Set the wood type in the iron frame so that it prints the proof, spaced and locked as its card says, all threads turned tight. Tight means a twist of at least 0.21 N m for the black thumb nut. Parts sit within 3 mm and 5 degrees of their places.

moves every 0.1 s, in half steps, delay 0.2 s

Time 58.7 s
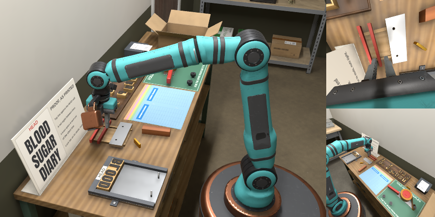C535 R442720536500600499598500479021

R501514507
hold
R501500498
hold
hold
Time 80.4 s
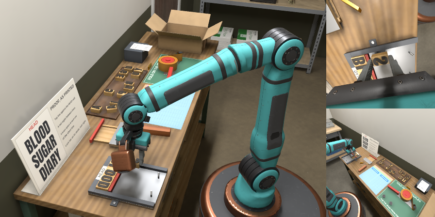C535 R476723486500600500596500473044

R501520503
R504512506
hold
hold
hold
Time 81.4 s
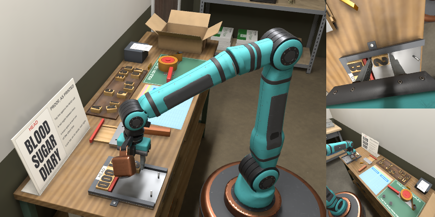C535 R476729487500600500596500473048

R503492499
R502486501
R502474501
R502464505
R501454528
R499452558500500500507
R495458601
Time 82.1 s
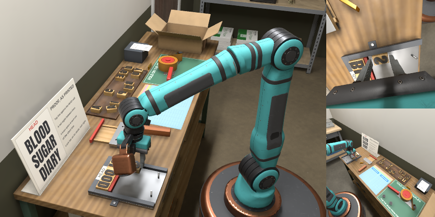C535 R476726487500600500596500473048

R495468632
R493478654
R493484663
R492490664
R494492665
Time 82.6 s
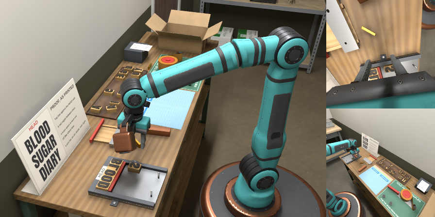C535 R475718507500600500596500473055

R494494665
R494494665
R492496664
R493498663
R493498663
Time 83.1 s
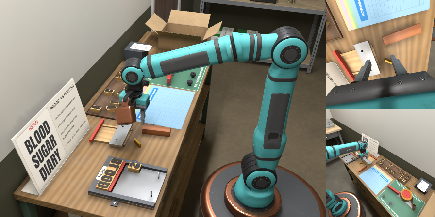C535 R473716542500600499596500473055

R495498664
R492498664
R492498664
R492500664
R492500664
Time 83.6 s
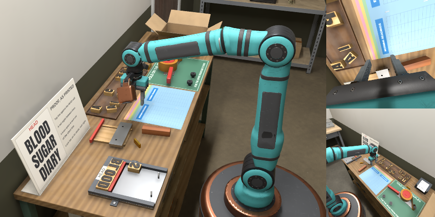C535 R471716576500600499596500473055

R492502664
R492502664
R493504663
R493504663
R493506663501498498500
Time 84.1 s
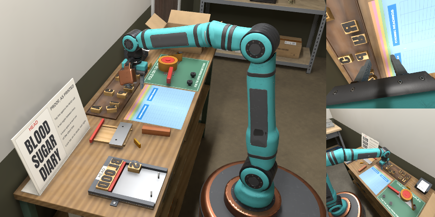C535 R468716611500600499596500473055

R494508661
R493514654
R494522639502500501500
R494528607
R497532575
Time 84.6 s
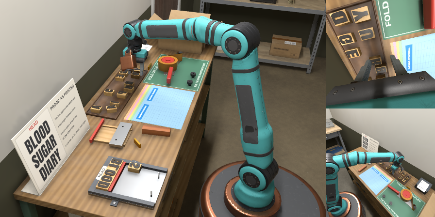C535 R467718645500600499597499474055

R500526540
R500516518
R500506504
hold
hold
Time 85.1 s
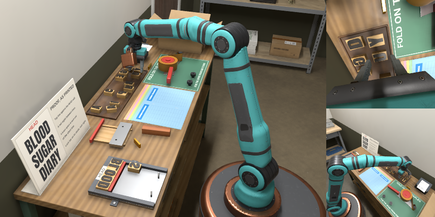C535 R466724661500600499597500474055

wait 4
R502496496
hold
hold
R502504496
R501512498
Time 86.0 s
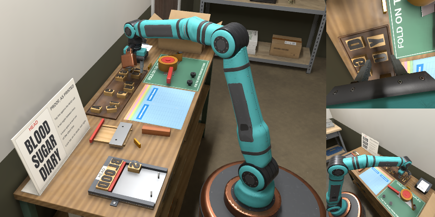C535 R465725661500600500597500474055

R501520498
R503522499
R503518499
R503514499
hold
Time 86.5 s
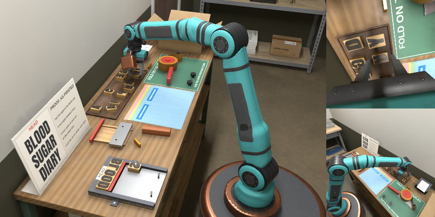C535 R465728661500600500597500474055

R501502498500500500478
hold
hold
hold
R503496499
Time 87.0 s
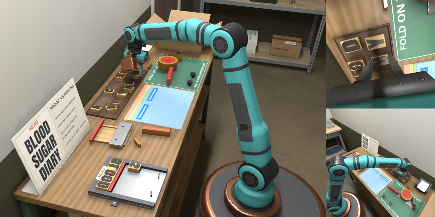C535 R465730661500600500597500474044

R503488499
R503478499
R501460498
R502446492
R502434470
R504428439
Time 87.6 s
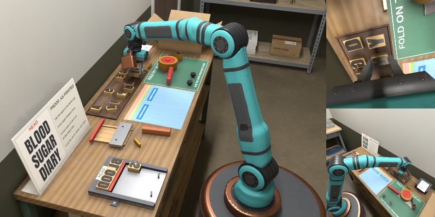C535 R465726661500600500597500474044

R506438395
R508452362
R509470338
R510480332
R509488329
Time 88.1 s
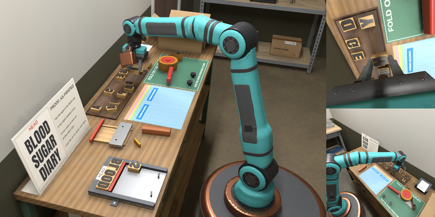C535 R466714643500600500597500474044

R509492329
R509494329
R509494329
R509494329
R508494327
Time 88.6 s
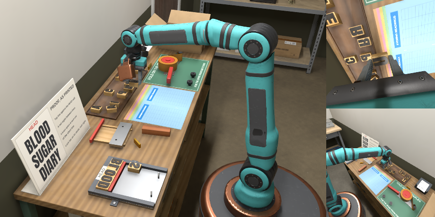C535 R468712608500600500597500474044

R508496327
R508498327
R509498329
R509498329
R509498329
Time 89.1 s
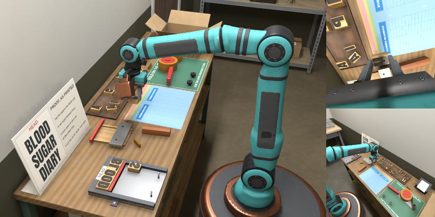C535 R470712568500600501597500474044

R507498328
R507500328
R507502328
R507502328
R508504327
